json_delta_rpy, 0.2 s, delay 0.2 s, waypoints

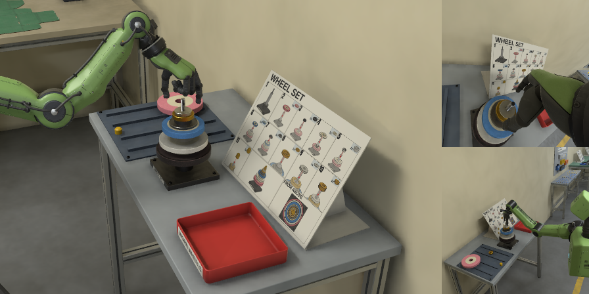R 614 -499 227, 9 5 -99, 45 -89 0, 50, tips 15 2 124, 15 91 125, 6 44 74, -10 40 66. Base. Camera -338 -1612 930, 61 62 -50, 72 -70 2

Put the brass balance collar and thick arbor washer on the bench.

{"arm": {"position": {"x": 0.8, "y": -0.2, "z": -30.9}, "rotation": {"roll": 0.0, "pitch": 0.1, "yaw": -1.6}, "thumb": {"thumb_x": -0.5, "thumb_y": -0.1, "thumb_z": 0.0}, "index": {"index_x": 0.0, "index_y": 0.2, "index_z": 0.0}, "middle": {"middle_x": 0.0, "middle_y": -0.3, "middle_z": -0.3}, "ring": {"ring_x": 0.0, "ring_y": 0.3, "ring_z": -0.6}}, "base": {"forward": -0.2, "left": 0.0, "turn_left": -0.1}}
